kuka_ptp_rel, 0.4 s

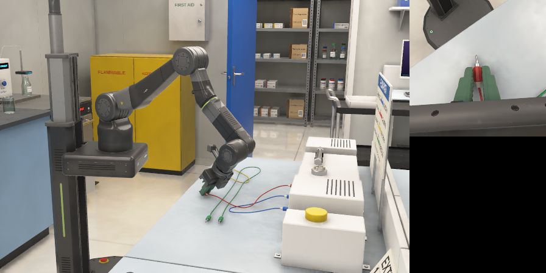R joints 28 69 64 9 85 11, 464 -244 16, -46 42 -78, 68 74 0, 12. Torso joints 481. Base. Camera 637 -1873 598, -10 97 -22, 99 11 1

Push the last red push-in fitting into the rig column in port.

PTP_REL {A1 -0.44, A2 -2.09, A3 -0.92, A4 1.50, A5 2.85, A6 3.00}
GRIP(0.4)
